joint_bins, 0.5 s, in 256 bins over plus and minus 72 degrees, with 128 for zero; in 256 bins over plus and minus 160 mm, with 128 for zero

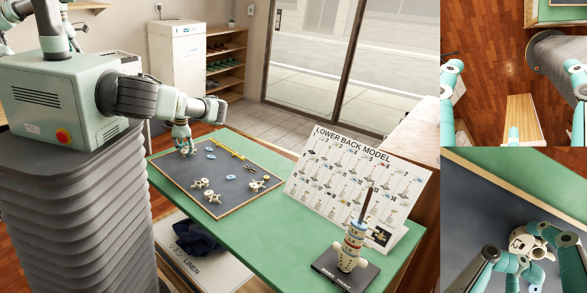R joints 66 18 -90 74 97 -92 118, 533 -88 31, 0 0 -100, 84 -54 0, 42, tips 0 28 102, 27 13 149, -26 12 149. L joints 113 61 -75 123 -119 146 -79, 344 295 454, 0 0 -100, 0 -100 0, 142, tips 0 82 147, 71 -41 147, -71 -41 147. Torso joints 444. Base. Camera -592 -663 778, 82 28 -49, 34 -94 3

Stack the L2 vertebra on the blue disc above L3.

137 145 127 156 136 120 140 50 128 128 128 128 128 128 128 128 128 128 128 128 128 128 128 128 255 128 128 128 128 128 128 128 128 128 128 128 128 128
